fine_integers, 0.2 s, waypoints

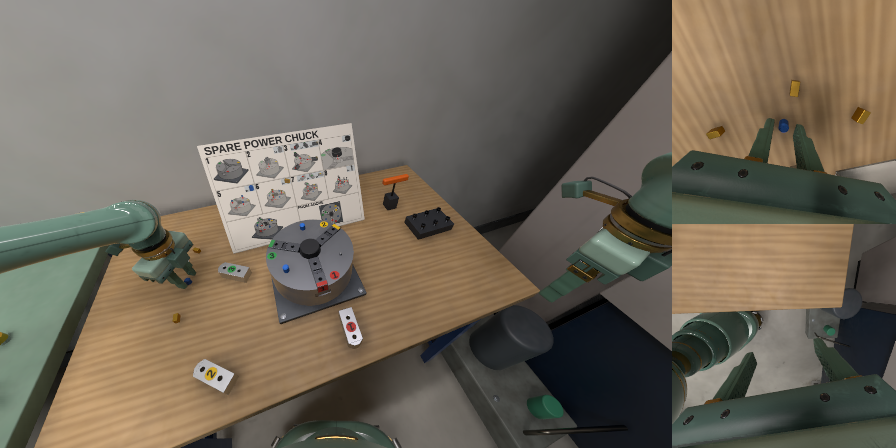R 350 -384 197, 0 0 -100, 52 -86 0, 80. L 447 392 23, -1 0 -100, 99 -17 -1, 28. Base. Camera 153 1 537, 69 1 -72, 1 -100 0
34958,-38406,19676,-30240,-8412,14,7981,44713,39166,2321,-23986,-20270,142,2780,0,0,0

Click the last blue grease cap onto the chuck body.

34961,-38416,19672,-30239,-8411,14,7981,44712,39238,1815,-24063,-20334,109,2780,10,13,-4
